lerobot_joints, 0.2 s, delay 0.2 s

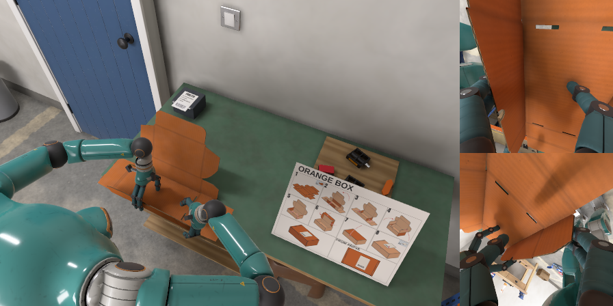R joints 46 70 -54 120 -96 49 4, 377 -148 58, 8 56 -82, -67 -58 -46, 90, tips 0 -54 146, 12 53 147, -12 52 147. L joints 65 28 -56 88 -106 97 65, 402 36 34, -25 -8 -96, 97 -3 -25, 100, tips 0 59 145, 12 -58 146, -12 -58 146. Torso joints 467. Base. Camera -62 -530 1161, 56 27 -79, 44 -90 1
{"right_j1.pos": 46.2, "right_j2.pos": 70.3, "right_j3.pos": -54.1, "right_j4.pos": 119.9, "right_j5.pos": -95.7, "right_j6.pos": 48.8, "right_j7.pos": 4.3, "right_grip.pos": 71, "right_thumb_x.pos": 0.0, "right_thumb_y.pos": -54.3, "right_thumb_z.pos": 145.9, "right_index_x.pos": 11.5, "right_index_y.pos": 52.8, "right_index_z.pos": 146.9, "right_middle_x.pos": -11.5, "right_middle_y.pos": 52.4, "right_middle_z.pos": 146.7, "left_j1.pos": 65.5, "left_j2.pos": 28.5, "left_j3.pos": -55.6, "left_j4.pos": 88.5, "left_j5.pos": -105.7, "left_j6.pos": 97.1, "left_j7.pos": 65.0, "left_grip.pos": 79, "left_thumb_x.pos": 0.0, "left_thumb_y.pos": 59.0, "left_thumb_z.pos": 145.2, "left_index_x.pos": 11.5, "left_index_y.pos": -57.6, "left_index_z.pos": 146.1, "left_middle_x.pos": -11.5, "left_middle_y.pos": -57.8, "left_middle_z.pos": 146.5, "t1.pos": 467.3, "forward.pos": 0.0, "left.pos": 0.0, "turn_left.pos": 0.0}

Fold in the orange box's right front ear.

{"right_j1.pos": 48.1, "right_j2.pos": 67.1, "right_j3.pos": -52.1, "right_j4.pos": 112.3, "right_j5.pos": -85.9, "right_j6.pos": 49.6, "right_j7.pos": -20.2, "right_grip.pos": 71, "right_thumb_x.pos": 0.0, "right_thumb_y.pos": -54.5, "right_thumb_z.pos": 145.9, "right_index_x.pos": 11.5, "right_index_y.pos": 53.1, "right_index_z.pos": 146.9, "right_middle_x.pos": -11.5, "right_middle_y.pos": 52.6, "right_middle_z.pos": 146.6, "left_j1.pos": 65.4, "left_j2.pos": 27.9, "left_j3.pos": -55.7, "left_j4.pos": 86.4, "left_j5.pos": -104.8, "left_j6.pos": 97.0, "left_j7.pos": 63.2, "left_grip.pos": 86, "left_thumb_x.pos": 0.0, "left_thumb_y.pos": 68.4, "left_thumb_z.pos": 143.5, "left_index_x.pos": 11.5, "left_index_y.pos": -56.9, "left_index_z.pos": 146.4, "left_middle_x.pos": -11.5, "left_middle_y.pos": -57.4, "left_middle_z.pos": 146.5, "t1.pos": 466.8, "forward.pos": 0.0, "left.pos": -0.1, "turn_left.pos": 0.0}
